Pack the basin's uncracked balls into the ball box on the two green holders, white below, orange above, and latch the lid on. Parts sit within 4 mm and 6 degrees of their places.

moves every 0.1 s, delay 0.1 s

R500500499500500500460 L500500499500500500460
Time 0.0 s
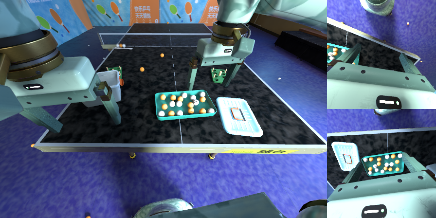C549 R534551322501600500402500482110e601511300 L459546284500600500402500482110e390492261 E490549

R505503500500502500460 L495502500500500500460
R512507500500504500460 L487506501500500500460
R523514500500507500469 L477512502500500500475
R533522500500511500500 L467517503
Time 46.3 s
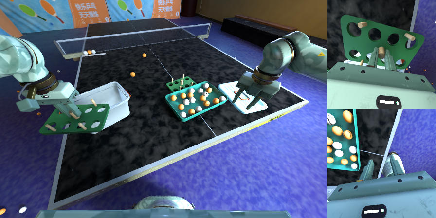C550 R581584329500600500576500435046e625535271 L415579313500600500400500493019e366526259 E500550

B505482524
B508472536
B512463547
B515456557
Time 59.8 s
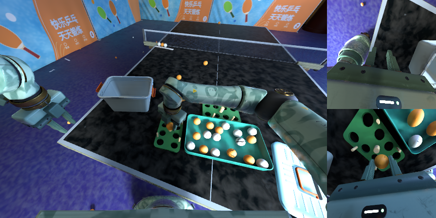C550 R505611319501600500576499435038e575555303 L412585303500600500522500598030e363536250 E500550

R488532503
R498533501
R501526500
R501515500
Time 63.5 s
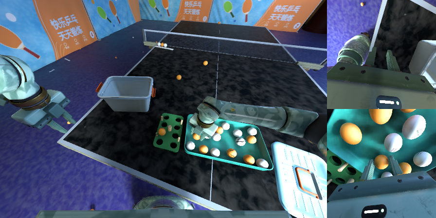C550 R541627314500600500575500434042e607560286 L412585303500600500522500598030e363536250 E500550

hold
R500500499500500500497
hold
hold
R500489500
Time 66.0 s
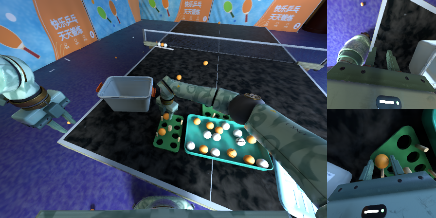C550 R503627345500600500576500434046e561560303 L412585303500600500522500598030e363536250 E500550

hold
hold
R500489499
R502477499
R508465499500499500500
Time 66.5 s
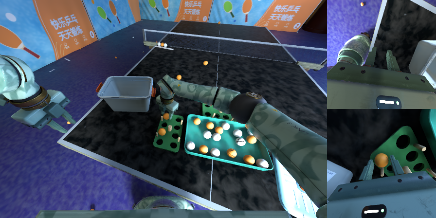C550 R503624345500600500576500434046e561559303 L412585303500600500522500598030e363536250 E500550

R516461496499498500505
R532474492499496500500
R547491489500494500500
R554501487500493500500
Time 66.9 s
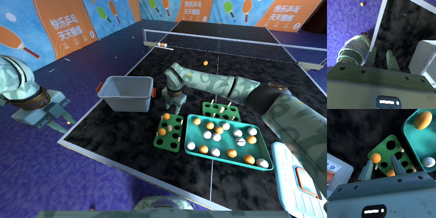C550 R513612343500600500578500438051e571551305 L412585303500600500522500598030e363536250 E500550

R554504487499493500500
R553505487499494500500
R551507488500494500500
R541509490500496499500
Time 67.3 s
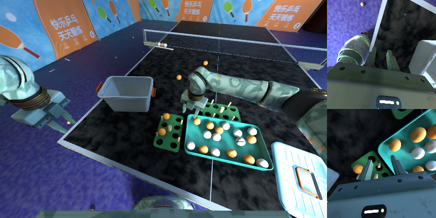C550 R536613338500600500584501446051e593551298 L412585303500600500522500598030e363536250 E500550

R527509492499497499500
R513506496
R505502499500500500500
hold
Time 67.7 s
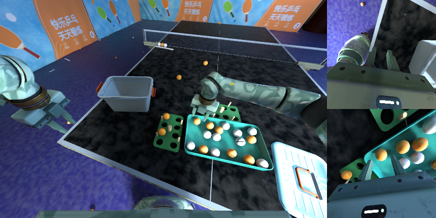C550 R546617335500600500586500449051e603551292 L412585303500600500522500598030e363536250 E500550

R500500499
hold
R500500500
hold
hold
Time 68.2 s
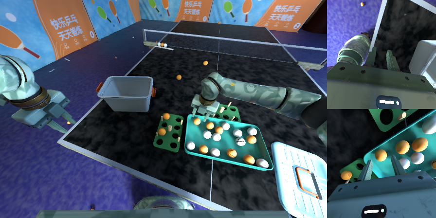C550 R546617335500600500586500449051e603551292 L412585303500600500522500598030e363536250 E500550

hold
hold
R500509501500500500497
R499518502500500500496
R500522501
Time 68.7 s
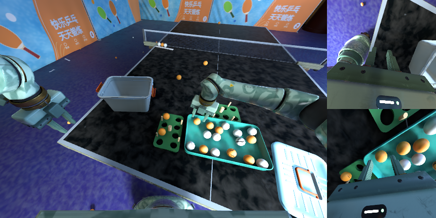C550 R546619336500600500586500449047e603552292 L412585303500600500522500598030e363536250 E500550

R500521500500500500497
R500513499
R500505500500500500497
hold
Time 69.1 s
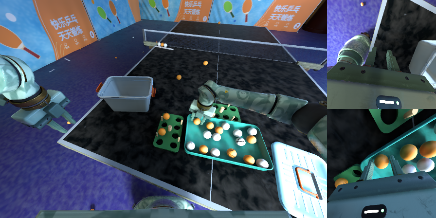C550 R546626336500600500586500449041e601556292 L412585303500600500522500598030e363536250 E500550

R500500499500500500497
hold
R500500499501500500497
hold
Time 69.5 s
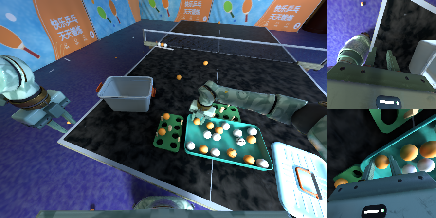C550 R546627336500600500586500449038e601557292 L412585303500600500522500598030e363536250 E500550

R500499500500500500500
hold
R500498500
R500490499
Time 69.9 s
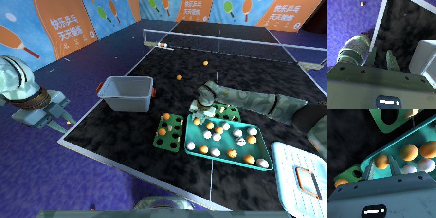C550 R546627336500600500586500449038e601557292 L412585303500600500522500598030e363536250 E500550

R499479499
R494466497
R487459493500499500500
R473470485
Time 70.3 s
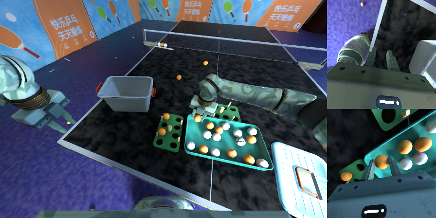C550 R544616335500600500586500449038e602552292 L412585303500600500522500598030e363536250 E500550

R460486477499498500500
R454496474499497500500
R453499474
R452500473500498500500
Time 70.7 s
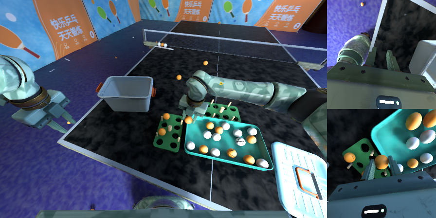C550 R527610326500600500587500451038e595550297 L412585303500600500522500598030e363536250 E500550

R452499473500497500500
R453499474e463510510
R454501474500498501500
R458507476500498501500
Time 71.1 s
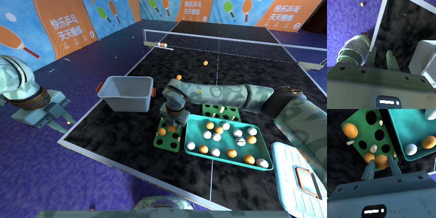C550 R507610315501600500589499454038e580553302 L412585303500600500522500598030e363536250 E500550

R464514480500498500500
R477523488
R491531494
R499531498
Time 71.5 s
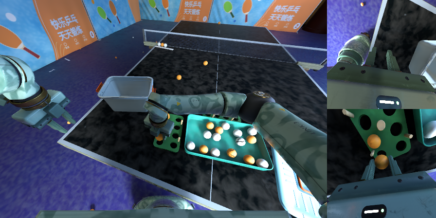C550 R494618308501600500590499456038e567558303 L412585303500600500522500598030e363536250 E500550

R501524499
R500514500
R500505500500500501508
hold
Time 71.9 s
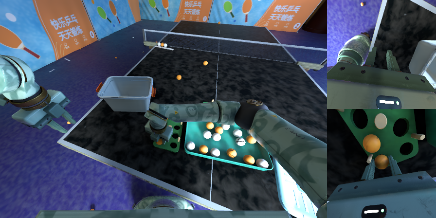C550 R494627307500600500590500456043e566564301 L412585303500600500522500598030e363536250 E500550

R501500500500500500500
hold
hold
hold
R500489499
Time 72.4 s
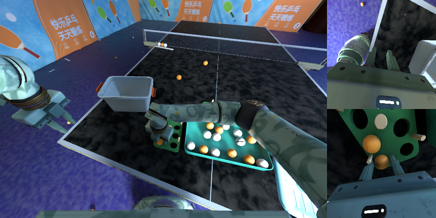C550 R494627308500600500590500456046e566565301 L412585303500600500522500598030e363536250 E500550

R501477500
R507466501
R516461501
R531472503
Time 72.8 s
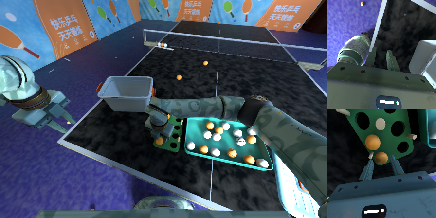C550 R495619308500600500590500456046e568560303 L412585303500600500522500598030e363536250 E500550

R546488504
R554499505
R555501505
R554501505
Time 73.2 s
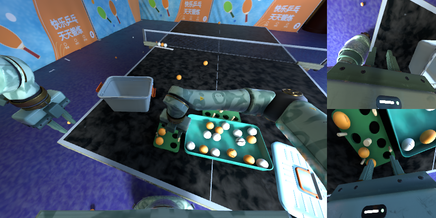C550 R513611309500600500590500456046e584554300 L412585303500600500522500598030e363536250 E500550

R554501506
R554502506
R554502505
R554501505
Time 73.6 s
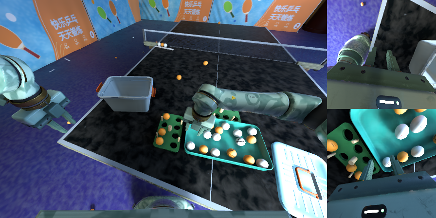C550 R536612312500600500590500456046e605551290 L412585303500600500522500598030e363536250 E500550

R554501505
R554501505
R554501505
R554501505
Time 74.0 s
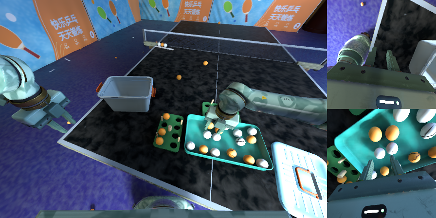C550 R559613314499600500590500456046e620548277 L412585303500600500522500598030e363536250 E500550

R553502505
R553503505
R550504505
R540506504
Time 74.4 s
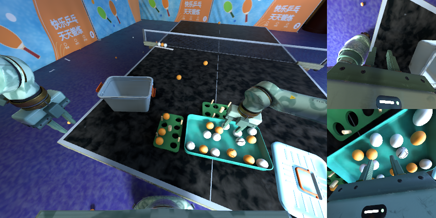C550 R582614317499600500590500456046e629545263 L412585303500600500522500598030e363536250 E500550

R527507503501500499500
R513505501
R504502500
R501501499
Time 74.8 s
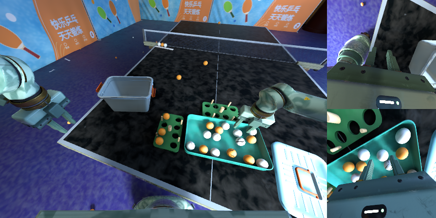C550 R594616318500600500590500456046e631544258 L412585303500600500522500598030e363536250 E500550

hold
R500500500
hold
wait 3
R500509498
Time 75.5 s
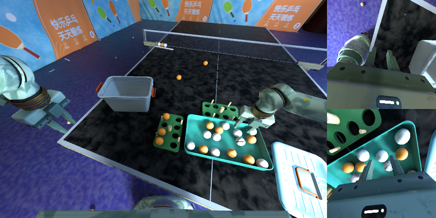C550 R594617318500600500590500456046e631544258 L412585303500600500522500598030e363536250 E500550

R500518497
R500522498
R500521499500500500497
R500514500500500500496
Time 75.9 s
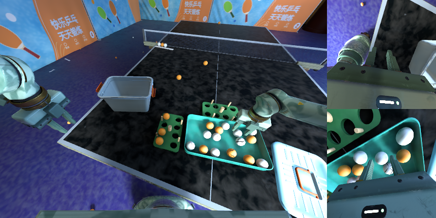C550 R594623317500600500590500456046e631546259 L412585303500600500522500598030e363536250 E500550

R500505500
R500500500500500500497
hold
R500500500500500500497
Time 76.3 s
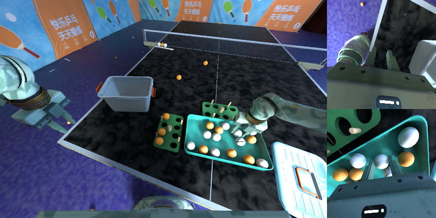C550 R594627317500600500590500456039e630548259 L412585303500600500522500598030e363536250 E500550

hold
hold
hold
R500490499
R499478500
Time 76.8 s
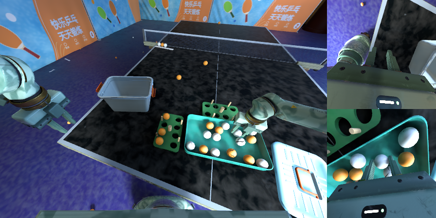C550 R594627317500600500590500456038e630548259 L412585303500600500522500598030e363536250 E500550

R497465505
R494460512
R488470526
R481485540e481498537
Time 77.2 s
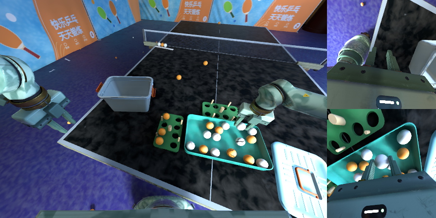C550 R593612321500600500590500456038e631544260 L412585303500600500522500598030e363536250 E500550

R477495547e474500544
R477498548
R478500547
R477500547
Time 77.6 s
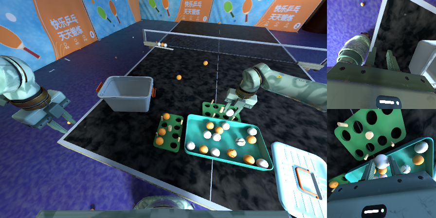C550 R583610341500600499590500456038e620544277 L412585303500600500522500598030e363536250 E500550

R477500547
R478502547
R480507543
R483515536
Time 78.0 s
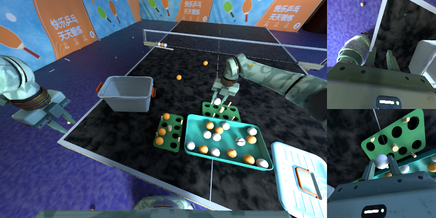C550 R574611361500600499590500456038e603545293 L412585303500600500522500598030e363536250 E500550

R490525521
R496532509
R501531502
R501525500
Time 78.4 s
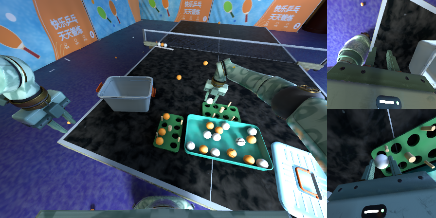C550 R570621369500600499590500456038e587550301 L412585303500600500522500598030e363536250 E500550

R500515500
R500506500501500500508
hold
R501500499
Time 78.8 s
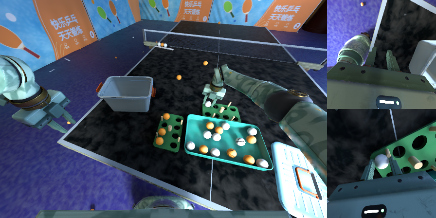C550 R570627369500600500590500456046e584554301 L412585303500600500522500598030e363536250 E500550

hold
hold
hold
R500489499
R500477498
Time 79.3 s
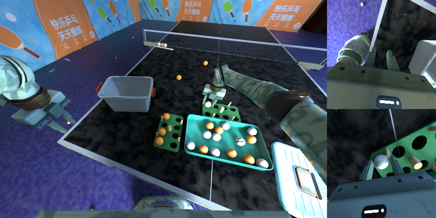C550 R570627369500600500590500456046e585554300 L412585303500600500522500598030e363536250 E500550

R502465493
R505461484500499500505
R510473469500498500500
R514490455499497500500
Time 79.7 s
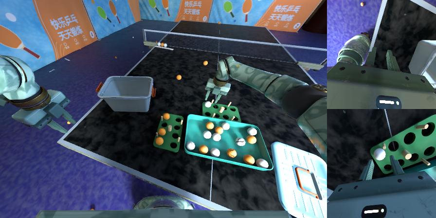C550 R571614366500600501590500457051e594547298 L412585303500600500522500598030e363536250 E500550

R516501448499496500500
R516504447499496500500
R516505447499497501500
R515506450499497501500
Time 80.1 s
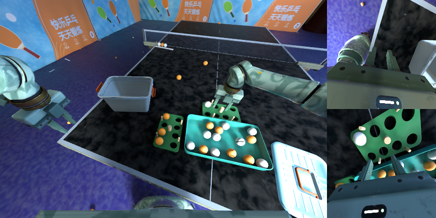C550 R577613346501600501592500462051e613546284 L412585303500600500522500598030e363536250 E500550

R512509460
R508510473499499500500
R504507486
R502503494
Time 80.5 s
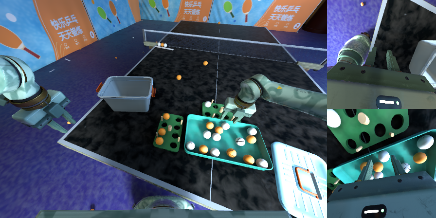C550 R582616329500600501593500464051e624546272 L412585303500600500522500598030e363536250 E500550

hold
hold
hold
R500509499
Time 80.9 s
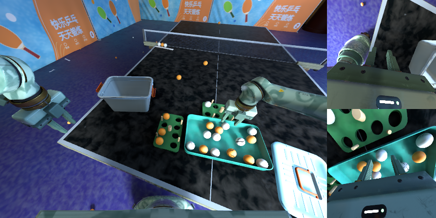C550 R583617328500600500593500464051e624546271 L412585303500600500522500598030e363536250 E500550

R501519499500500500497
R501523499
R500521499500500500497
R500513499
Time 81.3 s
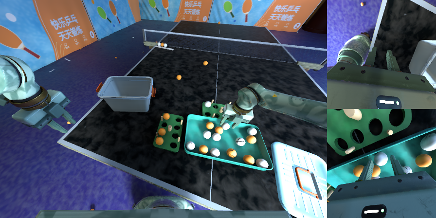C550 R583625327500600500593500464045e624549271 L412585303500600500522500598030e363536250 E500550

R500505500500500500497
hold
R500500500501500500497
hold
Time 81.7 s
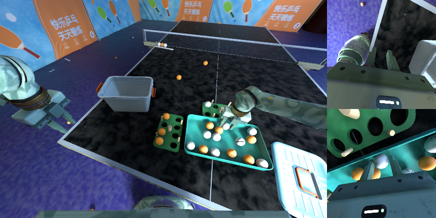C550 R583627328500600500593500464040e623551272 L412585303500600500522500598030e363536250 E500550

R500500499500500500497
hold
hold
R500489499
R501477500
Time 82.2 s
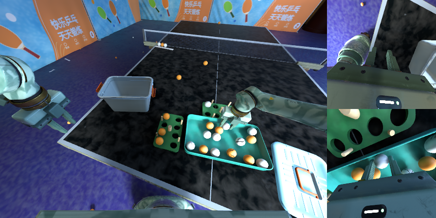C550 R583627328500600500593500464038e623551271 L412585303500600500522500598030e363536250 E500550

R503464507
R505459515500501500500
R510470531500502500500
R514486544500503500500
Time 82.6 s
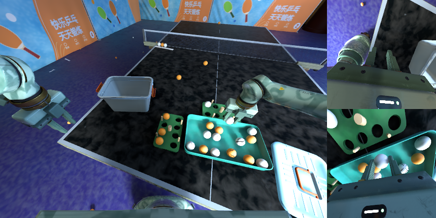C550 R584614331500600500593500464038e624545272 L412585303500600500522500598030e363536250 E500550

R517496551500504500500
R517500552500504500500
R516506548500503500500
R514514541501503499500
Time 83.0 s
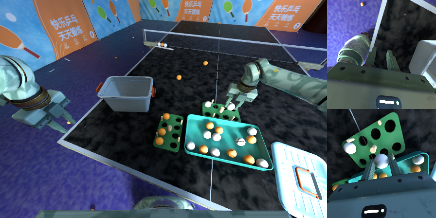C550 R591610351499600499591500459038e614544284 L412585303500600500522500598030e363536250 E500550

R510525526501502499500
R505533511
R502532503
R501527500
